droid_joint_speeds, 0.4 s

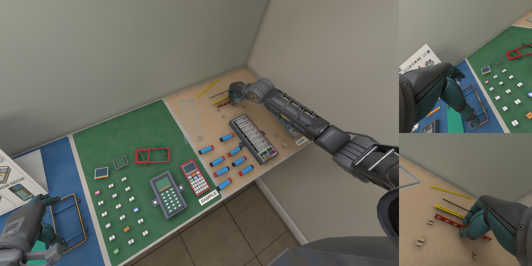R joints 5 39 -14 90 20 -48 30, 562 -408 840, 9 0 -100, 98 -20 9, 4, tips 15 32 125, 16 61 126, 6 43 74, -10 40 66. L joints -31 46 9 142 26 -71 32, 368 312 980, 0 1 -100, -100 0 0, 96, tips 15 12 123, 21 -106 124, 4 -106 125, -13 -107 122. Torso joints 452. Base. Camera 184 50 1499, 39 -30 -87, -51 -86 7

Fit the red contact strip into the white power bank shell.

[0.00, 0.00, 0.00, 0.00, 0.00, 0.00, 0.00, 1.00, -0.003, 0.013, 0.000, 0.002, -0.019, 0.000, 0.000, 0.000, 0.000, 0.000, 0.000, 0.000, 0.00, 0.00, 0.00, 0.00, 0.00, 0.00, 0.00, 0.00, 0.000, 0.000, 0.000, 0.000, 0.000, 0.000, 0.000, 0.000, 0.000, 0.000, 0.000, 0.000, 0.000, 0.000, 0.000, 0.000]
